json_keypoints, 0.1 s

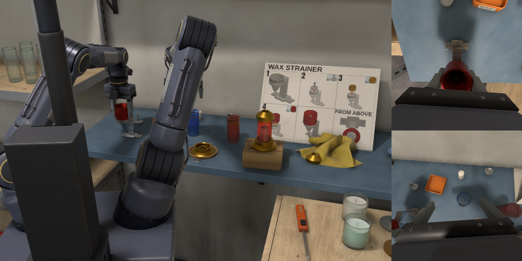R 553 -268 179, 56 -7 -83, -13 -99 0, 110. L 527 -27 115, 0 0 -100, -39 -92 0, 59. Base. Camera -869 -295 681, 91 -1 -42, -2 -100 -3
{"right": {"points": [486.3, -258.9, 278.4, 561.6, -203.2, 179.1, 544.4, -332.0, 178.9]}, "left": {"points": [527.0, -26.6, 234.7, 511.7, -62.8, 114.7, 542.3, 9.6, 114.7]}, "base": [0.0, 0.0, 0.000]}

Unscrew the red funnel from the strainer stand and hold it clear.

{"right": {"points": [486.2, -258.6, 278.5, 561.5, -202.8, 179.3, 544.3, -331.7, 179.0]}, "left": {"points": [527.2, -26.9, 234.9, 510.1, -67.6, 114.9, 543.9, 14.2, 115.0]}, "base": [0.2, 0.0, 0.000]}
